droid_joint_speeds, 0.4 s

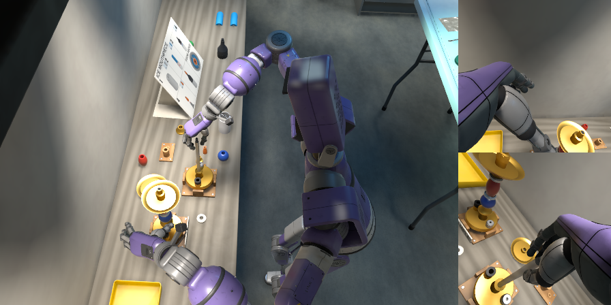R joints 132 69 -125 125 70 -47 39, 437 -214 277, -1 -1 -100, 91 42 -1, 22, tips 15 28 125, 24 65 125, 6 65 126, -10 40 66. L joints 79 66 -38 100 97 -62 51, 517 230 475, 7 -76 -64, -100 -9 0, 96, tips 15 12 123, 21 -106 124, 4 -106 125, -13 -107 122. Torso joints 512. Base. Camera 291 733 1522, 2 -59 -81, -100 -5 2

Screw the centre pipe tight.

[-0.60, 0.00, 0.71, -0.56, 1.50, -0.19, -2.61, 0.77, 0.000, 0.000, 0.000, 0.000, 0.000, 0.000, 0.000, 0.000, 0.000, 0.000, 0.000, 0.000, 0.01, 0.00, 0.01, 0.01, 0.00, -0.01, 0.01, 0.00, 0.000, 0.000, 0.000, 0.000, 0.000, 0.000, 0.000, 0.000, 0.000, 0.000, 0.000, 0.000, -0.003, 0.000, 0.000, 0.000]
